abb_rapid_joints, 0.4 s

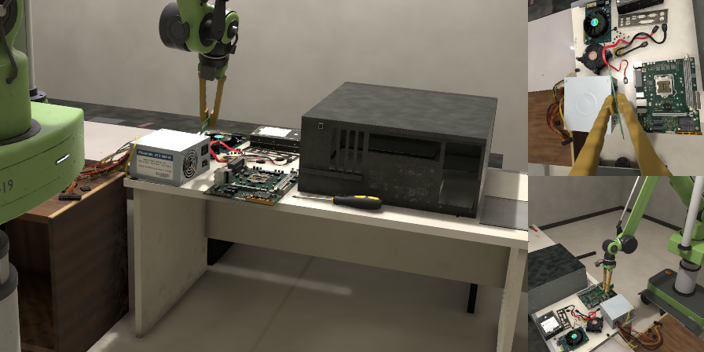R joints -80 50 153 12 75 -16, 115 754 147, -17 29 -94, 98 10 -15, 1. Torso joints 101. Camera 773 -882 607, -28 90 -32, 95 31 4
MoveAbsJ [-80.3,49.8,153.2,12.3,74.8,-16.1], vmax, fine, tool0;
g_MoveTo 1.0;
Set_torso [100.6];

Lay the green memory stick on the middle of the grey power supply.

MoveAbsJ [-84.1,50.7,155.0,18.6,76.8,-15.2], vmax, fine, tool0;
g_MoveTo 0.0;
